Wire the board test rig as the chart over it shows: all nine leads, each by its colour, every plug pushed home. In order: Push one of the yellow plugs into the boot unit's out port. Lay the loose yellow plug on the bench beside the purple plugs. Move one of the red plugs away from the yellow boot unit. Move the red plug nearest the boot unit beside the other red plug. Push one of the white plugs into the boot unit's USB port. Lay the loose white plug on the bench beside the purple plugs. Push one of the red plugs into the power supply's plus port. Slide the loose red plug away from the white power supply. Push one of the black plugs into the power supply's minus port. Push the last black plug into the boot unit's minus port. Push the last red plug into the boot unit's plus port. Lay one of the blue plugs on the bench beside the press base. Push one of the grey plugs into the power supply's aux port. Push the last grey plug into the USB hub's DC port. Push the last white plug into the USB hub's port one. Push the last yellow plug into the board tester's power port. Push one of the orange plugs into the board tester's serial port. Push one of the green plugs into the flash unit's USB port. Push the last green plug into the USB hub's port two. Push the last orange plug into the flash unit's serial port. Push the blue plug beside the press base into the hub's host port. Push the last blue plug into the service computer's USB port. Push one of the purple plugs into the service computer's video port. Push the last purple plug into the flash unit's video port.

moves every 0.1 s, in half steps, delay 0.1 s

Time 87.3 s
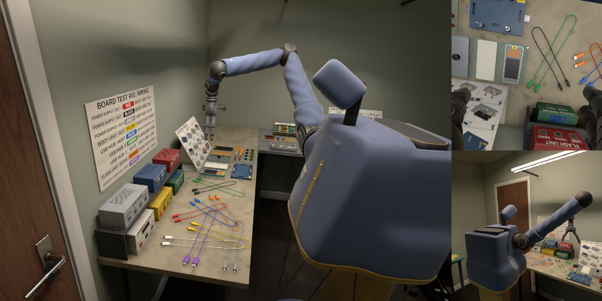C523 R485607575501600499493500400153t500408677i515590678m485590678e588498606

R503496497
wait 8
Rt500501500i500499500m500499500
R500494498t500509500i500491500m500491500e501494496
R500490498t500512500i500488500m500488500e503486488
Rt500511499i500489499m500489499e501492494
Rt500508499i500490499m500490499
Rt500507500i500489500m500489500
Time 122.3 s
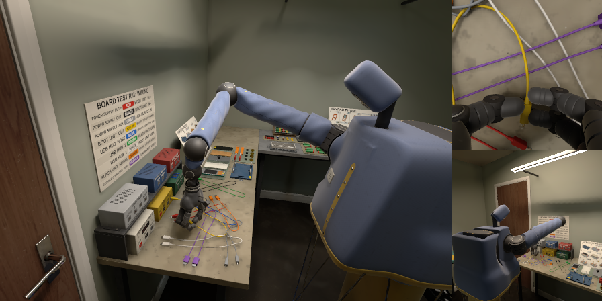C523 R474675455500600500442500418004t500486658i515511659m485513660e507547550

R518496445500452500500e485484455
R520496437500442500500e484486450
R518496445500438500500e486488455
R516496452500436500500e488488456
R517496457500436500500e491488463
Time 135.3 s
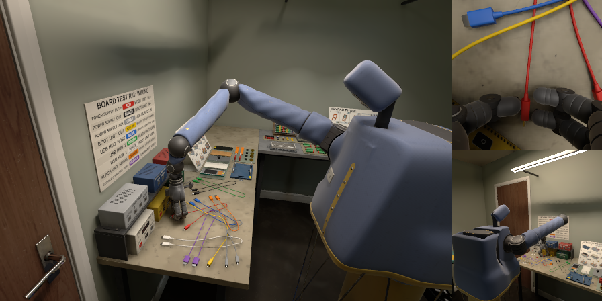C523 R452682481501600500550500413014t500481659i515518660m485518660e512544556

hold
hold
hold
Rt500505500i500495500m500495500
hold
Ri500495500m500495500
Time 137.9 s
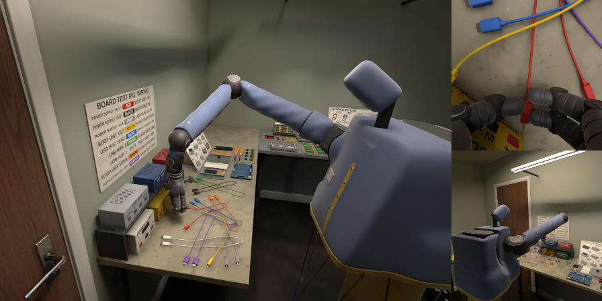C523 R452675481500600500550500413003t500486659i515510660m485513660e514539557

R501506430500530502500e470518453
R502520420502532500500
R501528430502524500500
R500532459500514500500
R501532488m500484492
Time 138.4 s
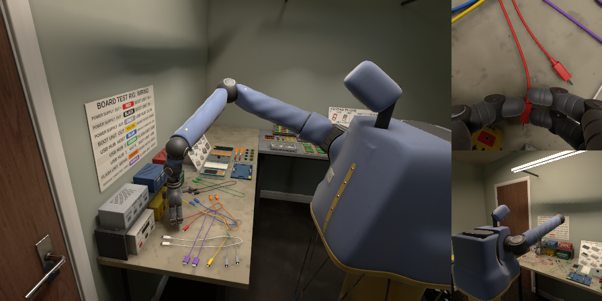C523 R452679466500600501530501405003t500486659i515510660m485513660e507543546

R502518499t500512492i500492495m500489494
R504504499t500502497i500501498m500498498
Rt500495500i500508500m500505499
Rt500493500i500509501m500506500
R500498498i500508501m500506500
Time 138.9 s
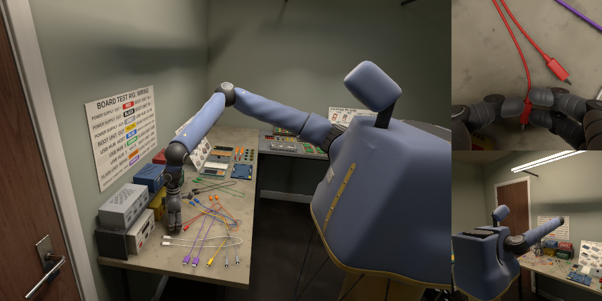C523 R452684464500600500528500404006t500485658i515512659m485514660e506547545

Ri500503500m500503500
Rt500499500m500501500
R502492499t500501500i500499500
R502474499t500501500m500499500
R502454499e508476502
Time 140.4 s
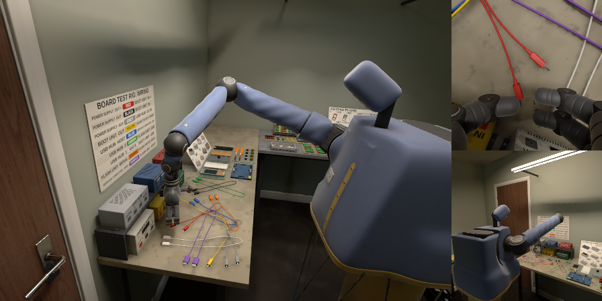C523 R452671458500600500518500402017t500479659i515519660m485519660e506540542

R500514436500536500500e475524450
R500516452500524500500
R500508475
R502502492500504502500
hold
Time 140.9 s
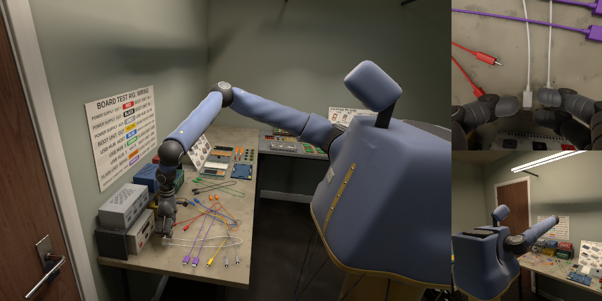C523 R451674444500600500489501401018t500479659i515520660m485519660e501545531

hold
R501510496500496500500
R501526496
R502530499500498500500
R501524502
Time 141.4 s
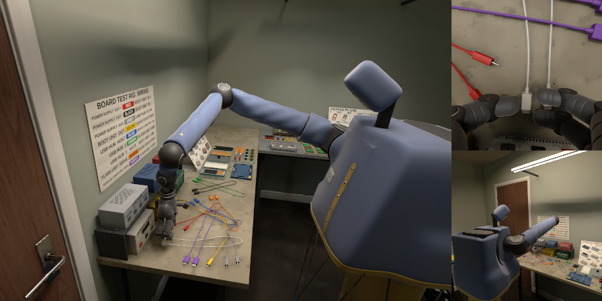C523 R451676444500600500490500401018t500479659i515520660m485519660e500547531

R503520503
R503514503
R504506509
R504500517
R504498524e507498520
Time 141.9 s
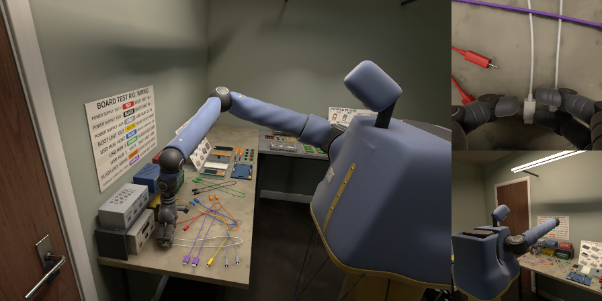C523 R451682445500600500490500400018t500479659i515520660m485519660e500551532

R503498521
R501502511
R502506499
R501504496
hold
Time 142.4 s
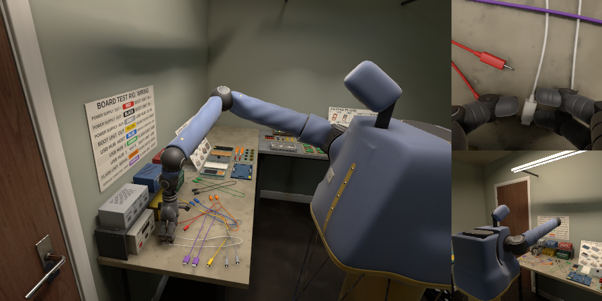C523 R452683450500600500490500400018t500479659i515520660m485519660e501551535

hold
hold
R502498492500516500500
R501498488500528500500t500505500i500496500m500496500
R502498490500520500500i500495500
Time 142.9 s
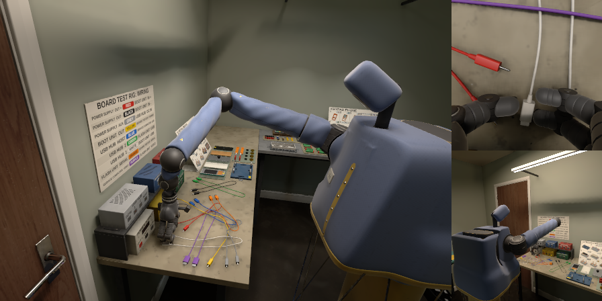C523 R452684449500600500482500402018t500479659i515520660m485519660e501552535

Rt500505500m500496500
Rt500504500i500495500m500495500
Rt500498500i500495500m500500501
Ri500495500
Ri500495500
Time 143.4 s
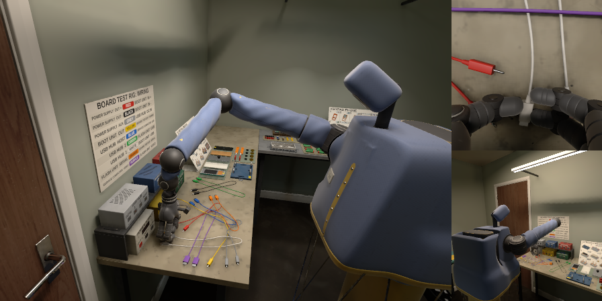C523 R452683448500600500477500403008t500483659i515513660m485516660e500553535

Ri500495500m500501500
Ri500495500
Rt500504499i500498499m500497499
Rt500509495i500495496m500492496
Rt500514493i500492494m500488494
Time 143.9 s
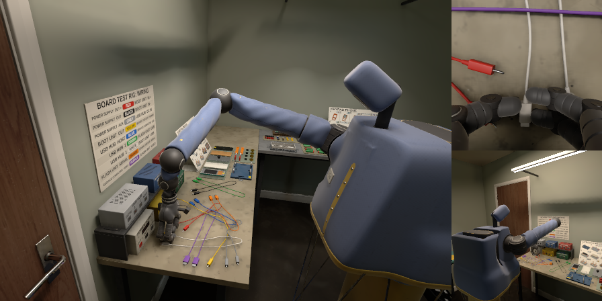C523 R452684448500600500477500403007t500483659i515508660m485515660e500553535

Rt500513493i500490494
Rm500489495
R500496498
R500488498t500513493
R502480499t500513492m500488494
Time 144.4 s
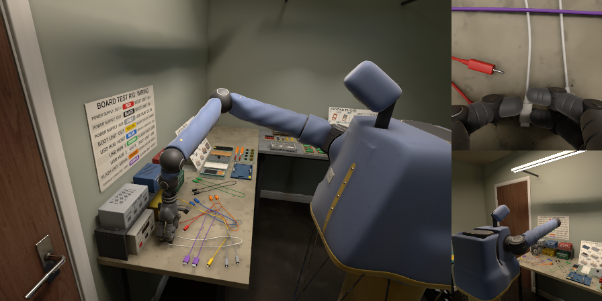C523 R451683448500600500477500403006t500484659i515509660m485515660e500553535

R502472499
R500468498e504482499
R501466496e505478497
R503470497
R502480499
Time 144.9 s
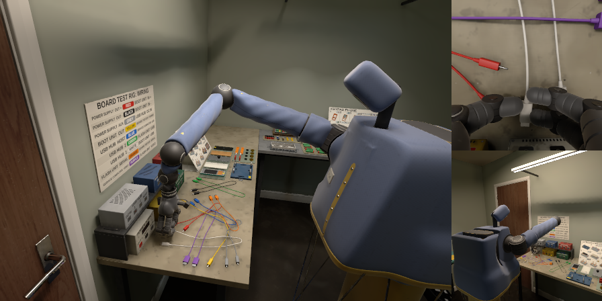C523 R452676448500600500477500403006t500484659i515509660m485515660e502548536

hold
hold
hold
R520480511
R541462527502498499500
R554460549t500514492i500488494m500487494
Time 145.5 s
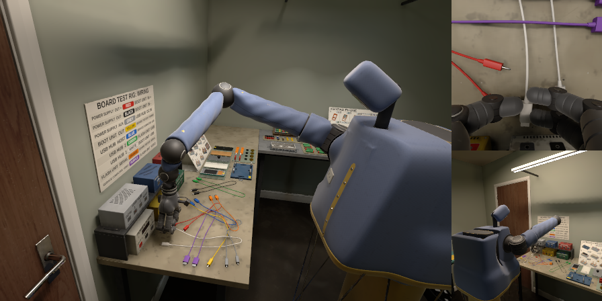C523 R453673449500600500477500403006t500484659i515509660m485515660e503546538

R560472565502498499500t500516490i500487492m500486493e533478564
R559490577504496499500t500518489i500486491m500485492
R555504584505494497500i500485491m500484492
R546510588505494497500e536504569
R531512590505496497500e536502563
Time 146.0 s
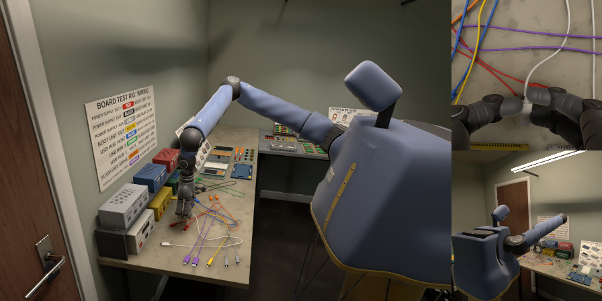C523 R468668468500600503480503402005t500484659i515509661m485515661e513541556

R498514588505496497500e529506550
R463512581504496499500
R439512561504498499500
R433510539504498499500
R442512518
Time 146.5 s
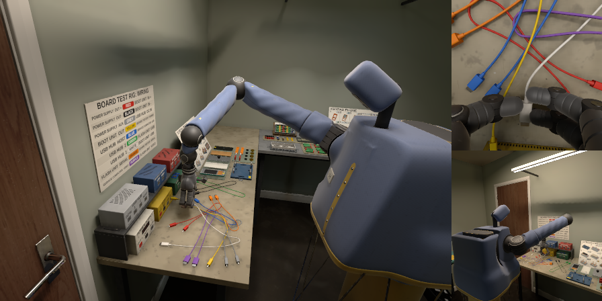C523 R466672490501600505484505401005t500484659i515508661m485514661e519542568

R455514507e483512479
R477508502
hold
hold
hold
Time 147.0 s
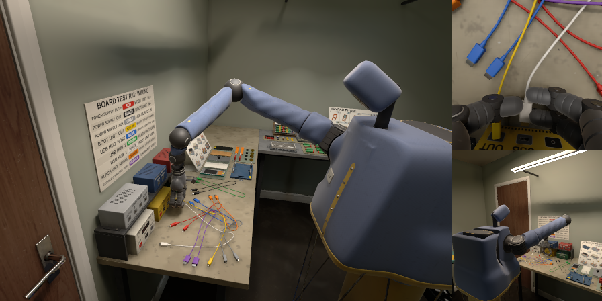C523 R454675494502600507485507401005t500484659i515508661m485514661e517544564

R486498499500500502500
R473500501
R474502504
R479504501500500502500
R485504500
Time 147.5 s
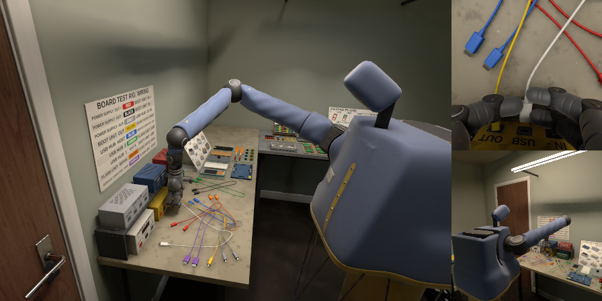C523 R449676495501600506485507401005t500484659i515508661m485514661e515545563

R491504502
R494502500
R494502499
R494500499
R494498499
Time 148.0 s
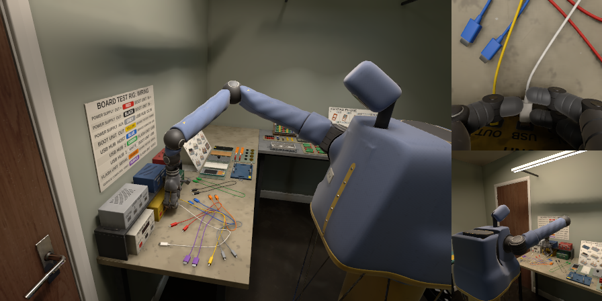C523 R446678496501600506485506401005t500484659i515508661m485515661e514547562

R494498499
R492498500
hold
hold
hold
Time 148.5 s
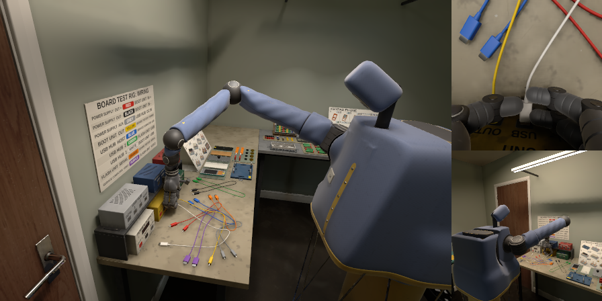C523 R445678496500600506485506401005t500484659i515508661m485515661e514547562

R494496499500500500500
hold
R492496500
R490496500500500502500
R487496501
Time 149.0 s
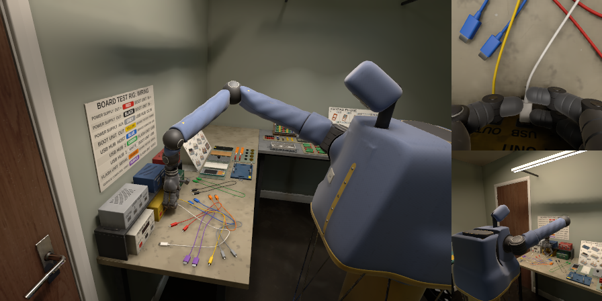C523 R445678496500600506485506401005t500484659i515508661m485514661e514547562

R485496500501500502500
R488496499
R488496499
R487496501
hold
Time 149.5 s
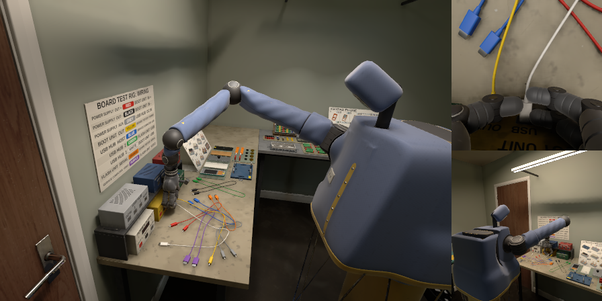C523 R444678496499600506485506401005t500484659i515508661m485514661e514547562

hold
R496496499
R503496497
Re500498500
R503496497
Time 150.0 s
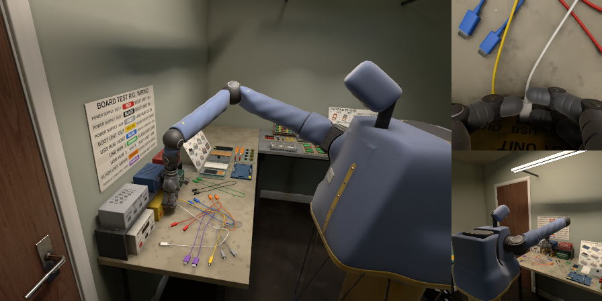C523 R444678496499600506485506401005t500484659i515508661m485514661e514547562

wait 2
R500498498t500519488i500485490m500483491
R499498498m500484491
Rt500513491i500491493m500489493
Rt500503497i500503497m500498497
Rt500495500i500511499m500505499
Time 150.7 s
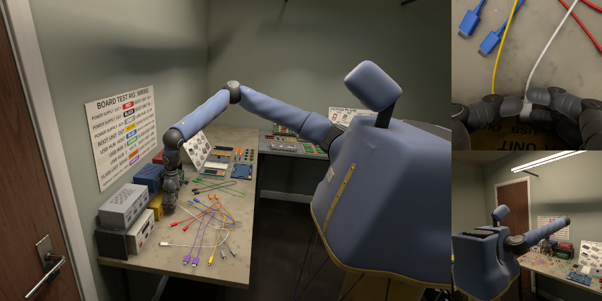C523 R444678496499600506485506401005t500484659i515508661m485514661e514546562

Rt500494500i500512499m500506499
R500496498t500494500m500506500
Rt500496500m500505501
Rt500497500m500504501
R502494499t500499500i500500501
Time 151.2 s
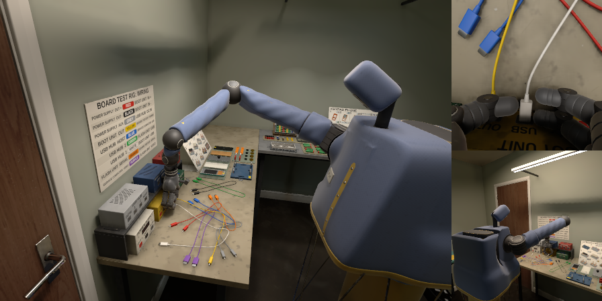C523 R444678496499600506485506401020t500478659i515520660m485520660e514546562

R505486497t500501500
R511474497498500500500i500499500
R524462496492500498500m500499500
R534458496488500497500m500498500
R524472496
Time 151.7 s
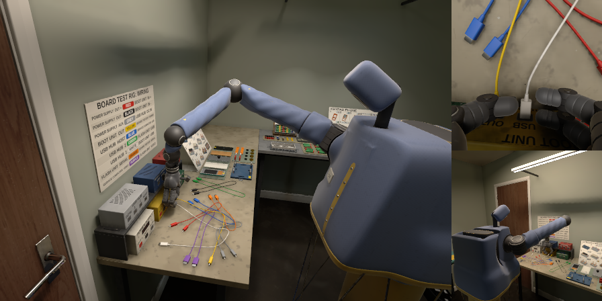C523 R446673495499600504485504401021t500478658i515520660m485522660e517544565

hold
R501498494m500499500
Re500500500
hold
hold
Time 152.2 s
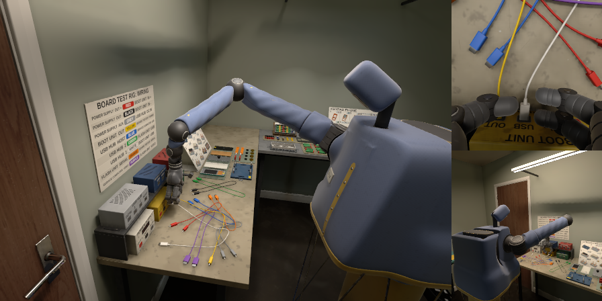C523 R449670495500600501485501401020t500478659i515520660m485520660e519543568

R513494474
R522490444500498500500e487496478
R516492413500496500500e473492452
R504494394500494500500
R500498385500492500500
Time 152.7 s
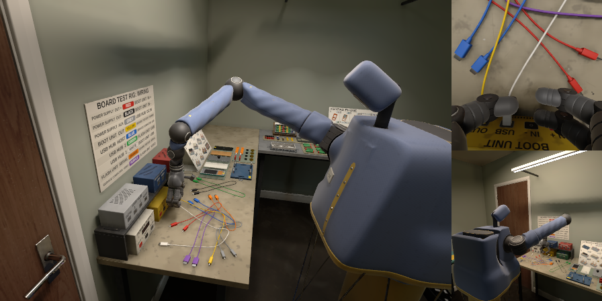C523 R452669487500600500486500401020t500478659i515520660m485520660e516542562

R498498384500490500500e458508421
R498496386498490500500e461504416
R500498386498492501500e464506415
R502506395500492502500e467512419
R501514407500494500500e470520424
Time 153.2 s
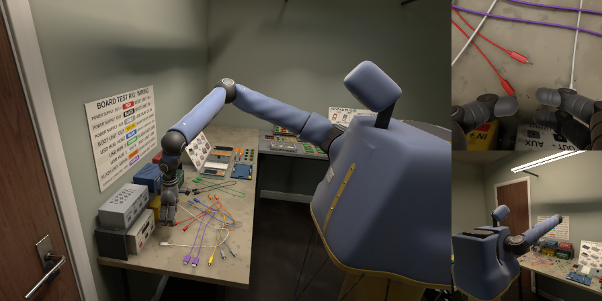C523 R451669455500600500494500400020t500478659i515520660m485520660e505542538

R500520426500496500500e477522443
R501520447e484522459
R501510471498498501500
hold
hold
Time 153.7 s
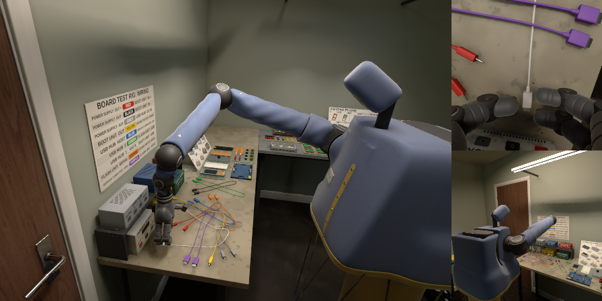C523 R451674435500600500499500400020t500478659i515520660m485520660e499546524

R502498499
R503500497
R501512496
R499526498502502500500
R499530498
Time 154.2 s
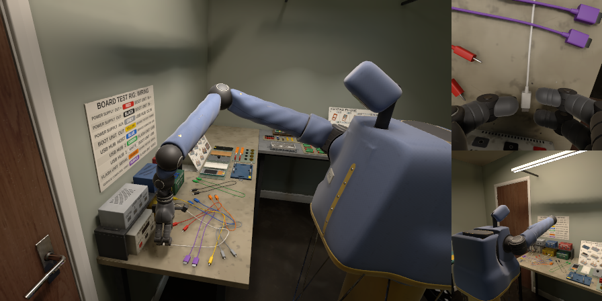C523 R451675434500600500499500400020t500478659i515520660m485520660e499547524

R503528497
R503522497
R502516499
R502512499
R502508499
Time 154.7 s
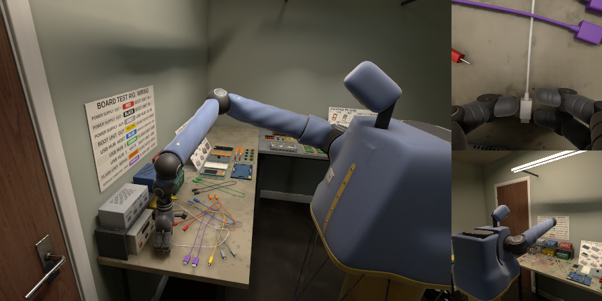C523 R450682434500600500498500400020t500478659i515520660m485520660e497552523

R500504498
hold
R502498499
hold
hold
hold
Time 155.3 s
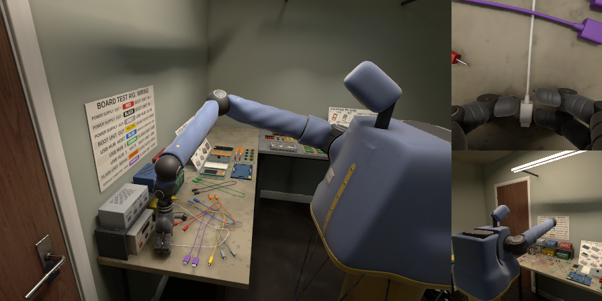C523 R450684434500600500498500400020t500478659i515520660m485520660e497553523

Rt500505500i500495500m500495500
hold
Ri500495500m500495500
Rt500504500i500495500m500495500
Rt500498500i500495500m500500499
Ri500495500m500501500
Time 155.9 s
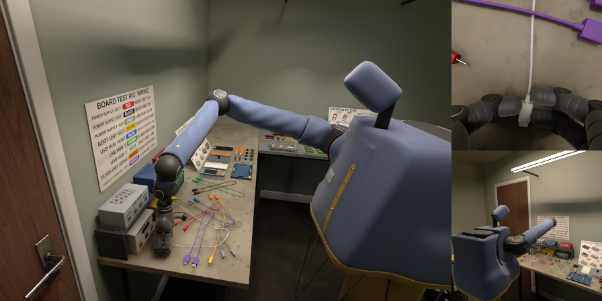C523 R450684434500600500498500400010t500483659i515514660m485516661e497553523

Ri500495500
Ri500495500
Rt500501500i500499500
Rt500505498i500498498m500497498
hold
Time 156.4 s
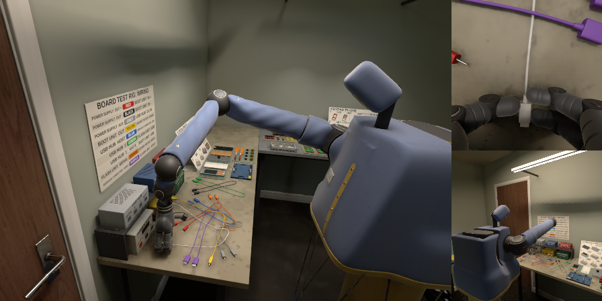C523 R450684434500600500498500400010t500481659i515508660m485516660e497553523

Ri500498499
R502492499m500497499
R502484499e502490500
R500476498t500503499e502486499
R501470496i500497498m500497499e504486501
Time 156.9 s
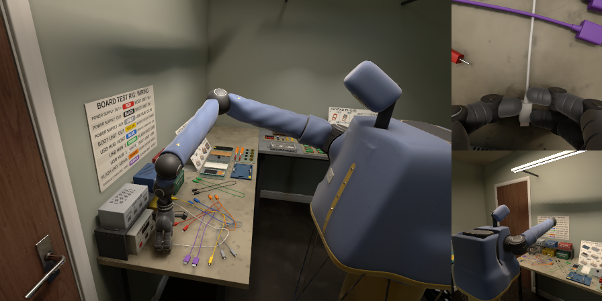C523 R450683435500600500498500400007t500483658i515509660m485515659e497552523

R502468499t500504498e504486501
R502466499t500505498i500496498m500496499e504486501
R502474499e502492500
Rt500506497i500495497m500495498e500500500
R500496498t500507497i500494497m500494498
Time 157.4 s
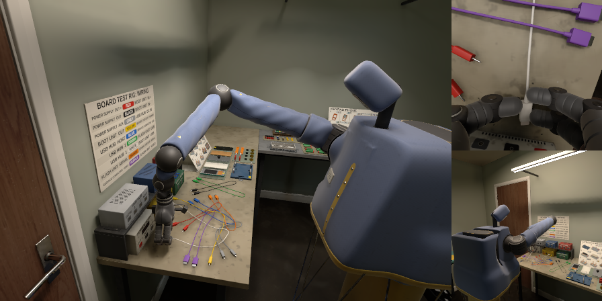C523 R451675435500600500498500400007t500483658i515509660m485515660e499547523

hold
Rt500508496
Ri500493496m500493497
R507498489500492500500t500509495i500492495m500492496
R518500471500470500500
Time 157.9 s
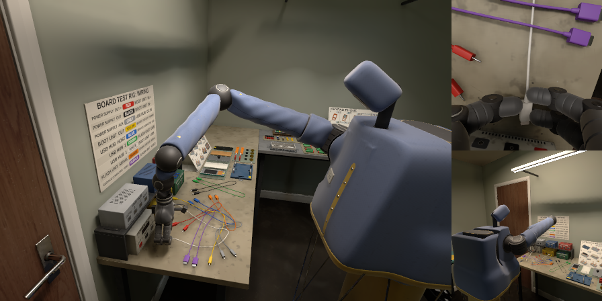C523 R450675435500600500498500400006t500483659i515509661m485515660e499547523

R525502459500452500500t500510495i500491495m500491496
R525502459500444500500t500510494e497484462
R522500462500442500500t500511494
R524500461500442502500i500490494m500490495
R524508461500446500500t500512493
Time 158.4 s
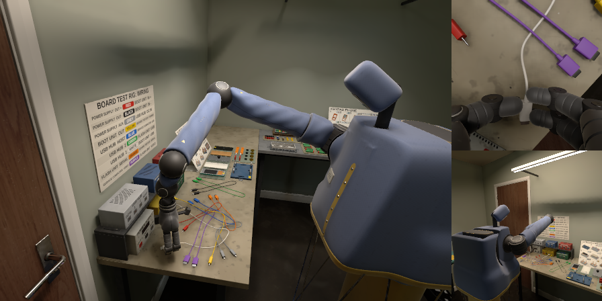C523 R456676424500600500546500411006t500483659i515509661m485515660e498543515

R524520461500458500500
R518528468500474500500
R511530482t500514492i500488493m500488494e492518482
R503524495t500513493i500490494m500489495e495514495
R502512499t500507495i500497496m500495496
